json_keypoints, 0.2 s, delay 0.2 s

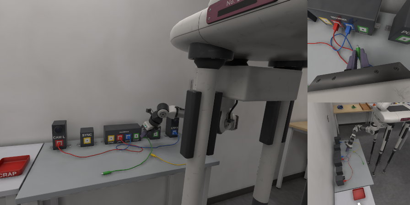R 691 99 78, 51 28 -81, 47 -88 -1, 11. Base. Camera -228 430 468, 91 -38 -18, -38 -92 6
{"arm": {"points": [630.5, 65.2, 175.2, 683.9, 112.8, 77.7, 698.6, 85.6, 77.3]}, "base": [0.0, 0.0, 0.000]}

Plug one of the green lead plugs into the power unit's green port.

{"arm": {"points": [649.0, -4.1, 165.6, 717.2, 11.4, 67.6, 718.6, -8.5, 67.5]}, "base": [0.2, 0.0, 0.000]}
